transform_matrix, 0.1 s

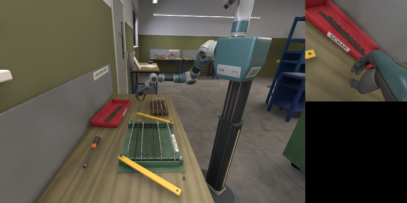R 332 -580 96, 0 0 -100, 85 -52 1, 14, tips 15 32 124, 24 61 126, 7 62 125, -10 40 65, -22 39 59. Base. Camera 857 453 553, -49 -79 -38, -85 52 2
matrix: 0.521 0.854 0.004 0.332 0.854 -0.521 -0.004 -0.580 -0.001 0.006 -1.000 0.096; gripper: 0.014; thumb: 0.015 0.032 0.124; index: 0.024 0.061 0.126; middle: 0.007 0.062 0.125; ring: -0.010 0.040 0.065; little: -0.022 0.039 0.059
base: 0.000 0.000 0.000

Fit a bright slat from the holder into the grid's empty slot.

matrix: 0.506 0.863 -0.001 0.269 0.863 -0.506 0.003 -0.570 0.002 -0.003 -1.000 0.095; gripper: 0.015; ring: -0.010 0.040 0.066; little: -0.021 0.039 0.059
